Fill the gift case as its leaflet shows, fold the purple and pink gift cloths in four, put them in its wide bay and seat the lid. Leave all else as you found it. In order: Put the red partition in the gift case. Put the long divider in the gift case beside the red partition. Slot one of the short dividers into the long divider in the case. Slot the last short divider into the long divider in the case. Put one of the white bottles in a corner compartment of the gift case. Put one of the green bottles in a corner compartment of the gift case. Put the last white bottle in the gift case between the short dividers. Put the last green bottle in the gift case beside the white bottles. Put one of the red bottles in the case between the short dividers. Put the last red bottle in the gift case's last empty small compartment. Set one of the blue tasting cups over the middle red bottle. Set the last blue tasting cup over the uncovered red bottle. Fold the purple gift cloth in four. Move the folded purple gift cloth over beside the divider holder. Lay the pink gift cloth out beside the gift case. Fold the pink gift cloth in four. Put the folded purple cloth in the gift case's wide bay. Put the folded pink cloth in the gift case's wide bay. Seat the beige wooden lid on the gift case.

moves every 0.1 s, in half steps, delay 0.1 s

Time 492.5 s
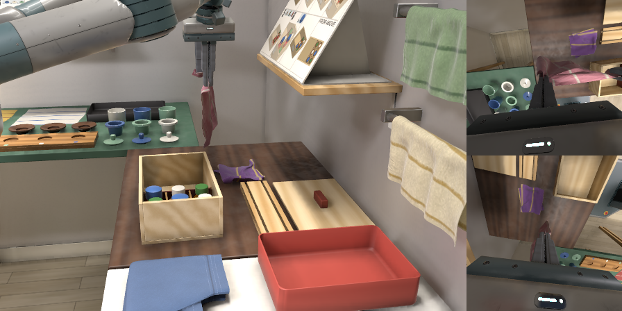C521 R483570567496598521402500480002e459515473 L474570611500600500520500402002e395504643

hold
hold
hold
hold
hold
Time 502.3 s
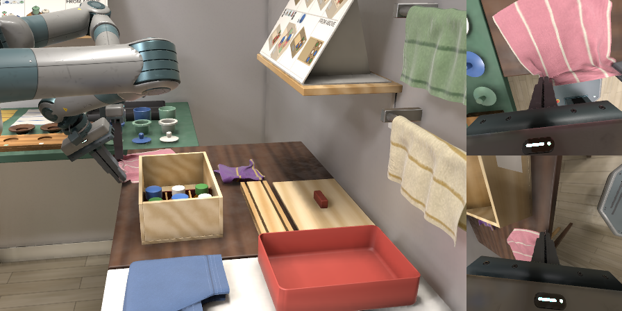C521 R425631545545585527413549494002e460543484 L412632588499600500520500402002e381533660

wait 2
R499496498 L499494498
R500490500 L500490500
R503480501499498503500 L503480501
R504470502 L506472501
R507460503499498506500e504460481 L510460501
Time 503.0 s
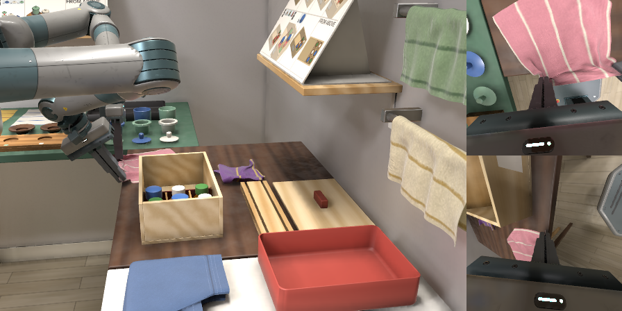C521 R425631546545585527413548493002e460542484 L412631588499600500520500402002e380533660

R508452505499498506500e507452477 L513450501
R510446505500498507500e507448470 L514444503
R511444507500498507500 L517442504
R513444509498498508500 L518444505499502503500
R515444509498498508500 L521444508
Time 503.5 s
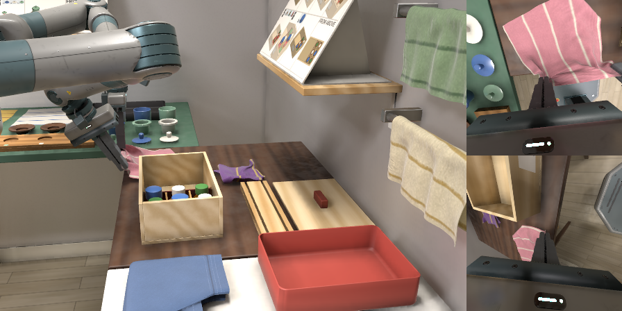C521 R426622547541587527411544492002e461534479 L415622589499600500520500402002e378528660

R519444512496498509500 L523444509499500506500e493468497
R520446513496498509500 L525446510498500508500e500466493
R522446512495498510500 L528446511499500510500
R523448514495496510500 L526448512499500510500
R523448514496496512500 L526448512499500510500
